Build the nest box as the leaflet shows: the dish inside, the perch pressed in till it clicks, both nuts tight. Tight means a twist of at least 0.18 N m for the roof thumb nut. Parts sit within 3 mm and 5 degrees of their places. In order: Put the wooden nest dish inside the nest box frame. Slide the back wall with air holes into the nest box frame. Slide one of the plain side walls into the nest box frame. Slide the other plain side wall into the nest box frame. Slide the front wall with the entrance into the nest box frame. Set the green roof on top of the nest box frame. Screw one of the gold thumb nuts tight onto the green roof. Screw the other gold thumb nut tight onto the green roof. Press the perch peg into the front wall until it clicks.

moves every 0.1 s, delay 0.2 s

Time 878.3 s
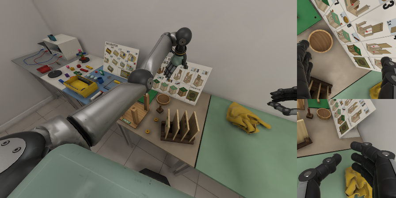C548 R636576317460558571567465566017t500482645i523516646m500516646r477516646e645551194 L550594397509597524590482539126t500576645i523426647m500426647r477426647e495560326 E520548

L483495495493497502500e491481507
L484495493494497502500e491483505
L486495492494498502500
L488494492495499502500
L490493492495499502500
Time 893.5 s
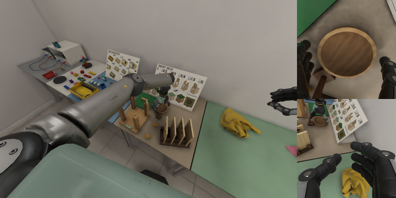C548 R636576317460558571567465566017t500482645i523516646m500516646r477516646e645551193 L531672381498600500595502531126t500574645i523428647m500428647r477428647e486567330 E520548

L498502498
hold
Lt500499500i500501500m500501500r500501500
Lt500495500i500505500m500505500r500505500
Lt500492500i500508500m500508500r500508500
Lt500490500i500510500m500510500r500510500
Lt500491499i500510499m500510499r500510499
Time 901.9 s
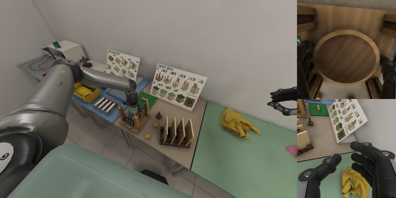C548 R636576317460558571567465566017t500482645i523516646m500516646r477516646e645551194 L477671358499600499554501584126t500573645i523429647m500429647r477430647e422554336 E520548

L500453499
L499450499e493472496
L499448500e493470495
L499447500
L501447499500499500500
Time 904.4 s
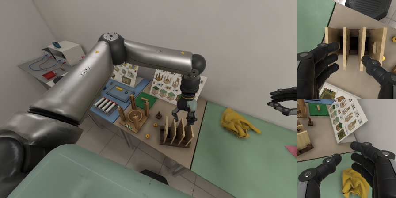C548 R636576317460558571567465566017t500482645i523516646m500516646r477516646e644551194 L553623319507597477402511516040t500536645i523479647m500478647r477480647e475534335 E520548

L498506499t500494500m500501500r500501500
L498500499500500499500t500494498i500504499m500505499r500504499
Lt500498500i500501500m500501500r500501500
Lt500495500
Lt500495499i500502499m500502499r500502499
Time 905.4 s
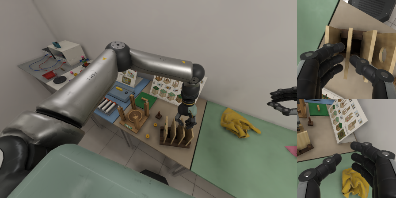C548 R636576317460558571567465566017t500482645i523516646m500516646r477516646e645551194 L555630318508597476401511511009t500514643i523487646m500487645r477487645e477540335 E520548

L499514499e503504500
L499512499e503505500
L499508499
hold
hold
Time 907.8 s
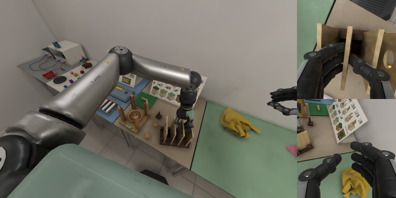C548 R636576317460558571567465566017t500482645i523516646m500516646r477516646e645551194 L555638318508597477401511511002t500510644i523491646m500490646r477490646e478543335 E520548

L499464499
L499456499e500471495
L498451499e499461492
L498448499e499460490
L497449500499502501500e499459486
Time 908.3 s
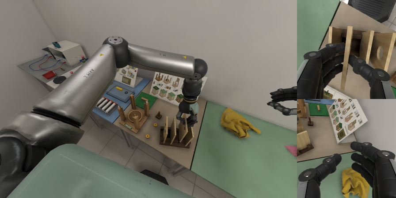C548 R636576317460558571567465566017t500482645i523516646m500516646r477516646e645551194 L555622318508597477401511511002t500510644i523491646m500490646r477490646e476533334 E520548

L490452505500507500500e496459485
L482458512502513499500
L471470520504522499500
L463483527505529499500
L461489529505532499500
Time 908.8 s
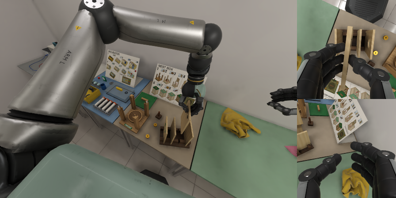C548 R636576317460558571567465566017t500482645i523516646m500516646r477516646e644551194 L551595321506597477403511521002t500510644i523491646m500490646r477490646e472511328 E520548

L460492529504533500500
L459495530504533501500e490481489
L460497530503533501500e491482489
L460498529502533501500e493485490
L459499530502534501500e493490493
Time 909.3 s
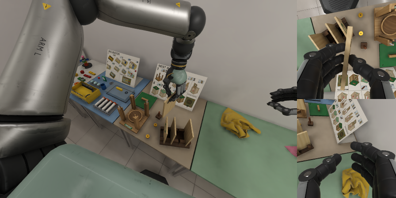C548 R636576317460558571567465566017t500482645i523516646m500516646r477516646e645551194 L530589338495599485432508573002t500510644i523491646m500490646r477490646e463500323 E520548

L459500530501534502500e495493495
L459500531501534503500
L460499530500533503500
L459499530499533504500e497498499
L461499528499532504500e497500500
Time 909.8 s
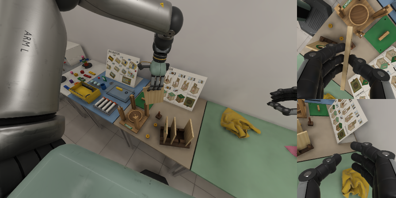C548 R636576317460558571567465566017t500482645i523516646m500516646r477516646e645551194 L509589355485599493488505599002t500510644i523491646m500490646r477490646e458493319 E520548

L463501527498531504500e498502501
L470504521498524504500e499504503
L479508514499517503500e498508507
L489512507500509502500e497512510
L495514502
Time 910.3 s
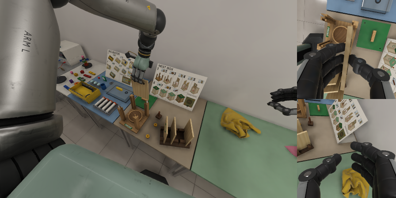C548 R636576317460558571567465566017t500482645i523516646m500516646r477516646e645551194 L488590371476597500543511590002t500510644i523491646m500490646r477490646e455493319 E520548

L498509500
hold
hold
hold
hold
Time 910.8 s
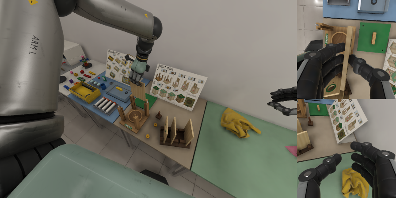C548 R636576317460558571567465566017t500482645i523516646m500516646r477516646e645551194 L486595373474596502550512586002t500510644i523491646m500490646r477490646e453497322 E520548

hold
L500500498
L500502497
L500504497500500501500
L499506498
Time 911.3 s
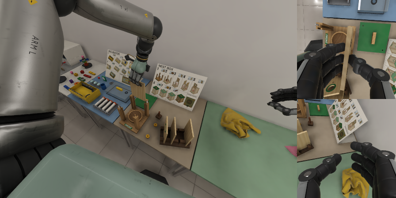C548 R636576317460558571567465566017t500482645i523516646m500516646r477516646e645551194 L486595373474597502549512586002t500510644i523491646m500490646r477490646e453497322 E520548

L499507499
L498507499t500479489i500514494m500512495r500513494
L498506499
L498505499
L499503499
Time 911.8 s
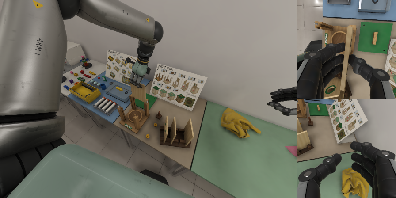C548 R636576317460558571567465566017t500482645i523516646m500516646r477516646e645551194 L486599372473596502549512586002t500510644i523491646m500491646r477490646e454498324 E520548

hold
hold
hold
L498506499500499499500
L497513499e497512509
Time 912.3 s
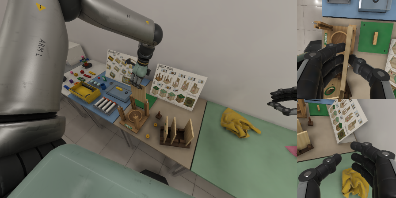C548 R636576317460558571567465566017t500482645i523516646m500516646r477516646e645551194 L486600372473596502549512586002t500511644i523491646m500491646r477490646e454499324 E520548

L497520499e496519513
L498525500
L498531499
L499533499e502525513
L499534499501500500500e500529514
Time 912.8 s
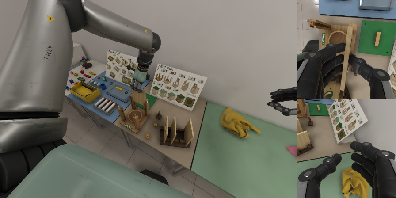C548 R636576317460558571567465566017t500482645i523516646m500516646r477516646e645551194 L486611372474596502549512587002t500511644i523491646m500491646r477490646e452506328 E520548

L498534499
L499533500
L499530500e501528510
L498522499
L498515499
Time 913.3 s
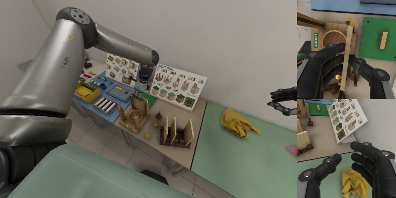C548 R636576317460558571567465566017t500482645i523516646m500516646r477516646e645551194 L486630372473596502549512587002t500511644i523491646m500491646r477490646e453519335 E520548

L499510499
L498508499
L498505499
hold
hold
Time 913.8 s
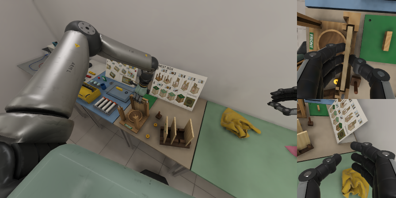C548 R636576317460558571567465566017t500482645i523516646m500516646r477516646e645551194 L486637372473596502549511587002t500511644i523491646m500491646r477490646e452526337 E520548

Lt500484493i500510496m500509497r500510496
Lt500494498i500503499m500503499r500503499
Lt500501500i500499500m500499500r500499500
hold
Li500499500m500499500r500499500
Lt500500499
Lt500503500i500497500m500497500r500497500
Lt500505500i500494500m500494500r500495500
Lt500506500m500495500
Lt500503500m500497500
L499498499r500499500
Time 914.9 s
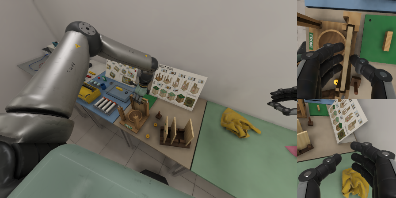C548 R636576317460558571567465566017t500482645i523516646m500516646r477516646e645551194 L486638372473596502549511587013t500516645i523486647m500485646r477485646e452526337 E520548

L499491499
L499481499
L500467499500499500500
L504457497500497499500
L515460488501489498500
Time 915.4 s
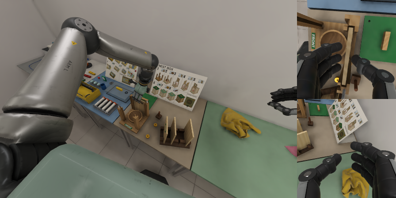C548 R636576317460558571567465566017t500482645i523516646m500516646r477516646e645551194 L486632372473596502549511587016t500518645i523483647m500484646r477484647e451524336 E520548

L527471479502480497500e510488495
L537484473503473496500e518489495
L542494471502470496500e520498498
L543499469501469496500e521502499
L542500469501468496500e521503499
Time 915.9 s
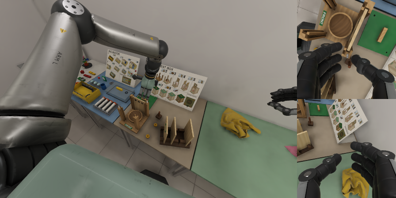C548 R636576317460558571567465566017t500482645i523516646m500516646r477516646e645551194 L500617363479598498518506598016t500518645i523483647m500484646r477484647e454515333 E520548

L542500469500468496500e520507500
L542500469499468497500e519511501
L542499470499468497500e522507499
L542499470499468498500e522506498
L542499469498469498500e522512499
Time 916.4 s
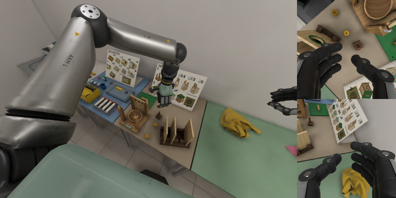C548 R636576317460558571567465566017t500482645i523516646m500516646r477516646e645551194 L525617346489599490459505591016t500518645i523483647m500484646r477484647e464517333 E520548

L541500469497469498500
L541499470496468499500
L541499471496468500500e526511495
L541500471495469500500e526508493
L540503470495471500500e526515494
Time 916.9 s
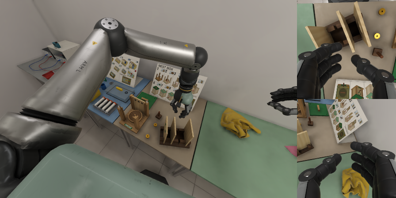C548 R636576317460558571567465566017t500482645i523516646m500516646r477516646e645551194 L549617329500598482415509551017t500518645i523483647m500484646r477484647e476524332 E520548

L530515477496477501500e522522496
L519527486497485500500
L508527494498493499500
L501521498
L498510500
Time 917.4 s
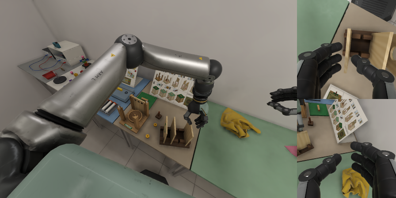C548 R636576317460558571567465566017t500482645i523516646m500516646r477516646e644551194 L566625317508597476401511511017t500518645i523483647m500484646r477484647e487533330 E520548

L498502499501500500500
L498499499
hold
hold
hold
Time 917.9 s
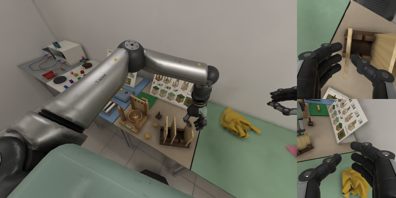C548 R636576317460558571567465566017t500482645i523516646m500516646r477516646e645551194 L567629317508597477401511511017t500518645i523483647m500484646r477484647e489537330 E520548

L498499500
hold
L498499499
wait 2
L499504499
L499509499500500499500
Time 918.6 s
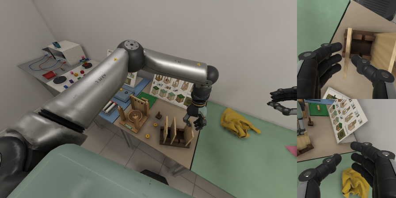C548 R636576317460558571567465566017t500482645i523516646m500516646r477516646e645551194 L566629317508597477401511511017t500518645i523483647m500484646r477484647e488537330 E520548

L499512499
L498514499
L499513499
L499510499
L499506499
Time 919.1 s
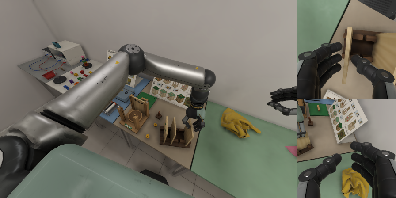C548 R636576317460558571567465566017t500482645i523516646m500516646r477516646e645551194 L566635317509597477401511511017t500518645i523483647m500484646r477484647e489540330 E520548

hold
hold
Lt500499500i500503499m500501500r500502500
Lt500495500i500506499m500504500r500505500
Li500506500
Lt500495500m500504500r500505500
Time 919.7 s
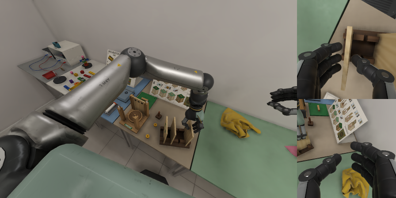C548 R636576317460558571567465566017t500482645i523516646m500516646r477516646e645551194 L567638317509597477401511511016t500518645i523484647m500484646r477484647e489542330 E520548

Lt500495500i500505500m500504500r500505500
Lt500495500i500505500m500504500r500505500
L498499499t500501500i500501500m500504500r500501500
Lm500505500
Lt500493497i500504498m500502499r500504498
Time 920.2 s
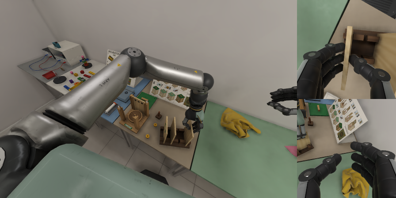C548 R636576317460558571567465566017t500482645i523516646m500516646r477516646e645551194 L567638317509597477401511511006t500513645i523490647m500489646r477490647e489542330 E520548

Lt500483492i500509496m500505497r500509496
Lt500476488i500513495m500509496r500512495
Lt500476487i500514494m500511495r500513494
Lr500514494
Lt500477488
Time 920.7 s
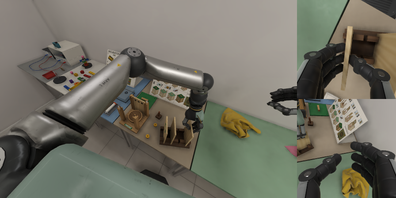C548 R636576317460558571567465566017t500482645i523516646m500516646r477516646e644551194 L567638317509597477401511511003t500511644i523491647m500491646r477491647e489542330 E520548

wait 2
L498490500
L498480500
L498469500
L498460499e498475497
L494453501500501500500e496470496
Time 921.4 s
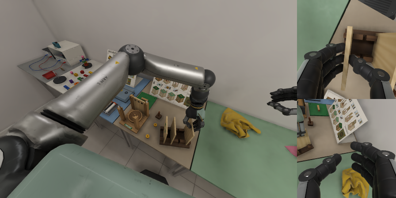C548 R636576317460558571567465566017t500482645i523516646m500516646r477516646e644551194 L566632317509597477401511511002t500511644i523491647m500491646r477491646e488540330 E520548

L489450503e491470497
L479452508500503500500e483470499
L469457511500505500500e476464498
L464461513499506501500e473466497
L463462514500506501500e472466494
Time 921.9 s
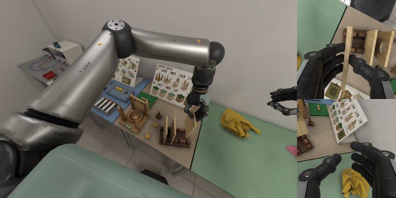C548 R636576317460558571567465566017t500482645i523516646m500516646r477516646e644551194 L560607320508597477402512514002t500511644i523491647m500491646r477491646e481524330 E520548

L460467515500506500500e471467492
L457473517500507500500e469474493
L453484518500507501500e469485497
L451493520500508501500e469491499
L449498521500508500500e469493499
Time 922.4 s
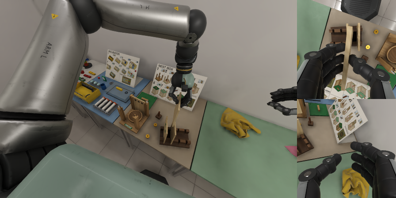C548 R636576317460558571567465566017t500482645i523516646m500516646r477516646e645551194 L539590329505597476404511526002t500511644i523491647m500491646r477491646e463506328 E520548

L450500520500508500500e470494497
L449500520500508501500
L450499520500508501500
L451499520500508500500
L453500518500507500500
